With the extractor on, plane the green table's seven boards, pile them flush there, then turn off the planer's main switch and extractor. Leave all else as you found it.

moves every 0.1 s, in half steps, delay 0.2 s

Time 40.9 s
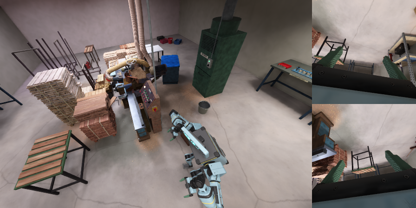C546 R504832427439579490517500401110e522817503 L524831294439579490517500401109e587836249

B568497489
B569496489
B571496488
B572496488
B574496487
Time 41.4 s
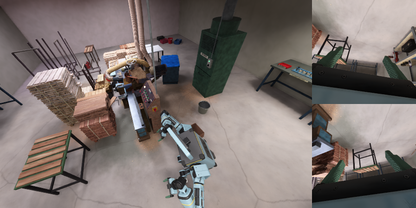C546 R469832428439579492513500401110e490817503 L484832294439579492513500401109e544836246

B574496487
B575496487
B576496488
B576496488
B577496487
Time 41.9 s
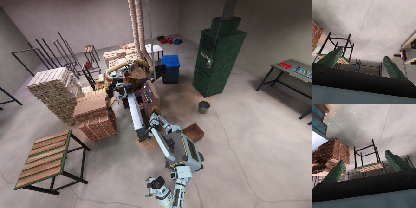C546 R431832431438579495508500400110e455817505 L439831296439579495508500400109e496836245

B577496487
B577496487
B577496487
B576496487
B576496487
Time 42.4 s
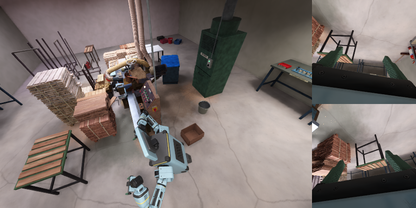C546 R391832435438579498503500400110e419817508 L393832300439579498503500400109e448836247

B575496487
B574496488
B573496488
B573496488
B571497488
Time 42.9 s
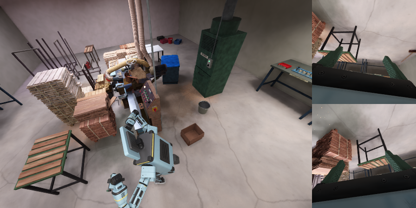C546 R352832442438579501498500400110e384817513 L348832307439579501498500400109e400836251

B570497488
B569497488
B567496489
B565496489
B562497489
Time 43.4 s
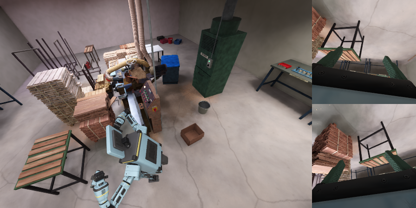C546 R317832449438579504494500400110e352817519 L306832315439579504494500400109e356836256

B560497490
B558497491
B556497491
B553498491
B551498491
